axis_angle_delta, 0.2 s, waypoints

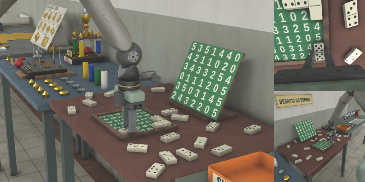R 522 -107 30, 0 0 -100, 0 -100 0, 27. Base. Camera -6 -1122 475, 46 84 -28, 88 -48 0

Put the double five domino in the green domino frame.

position: 0.0 0.0 -0.1; gripper: 3.7
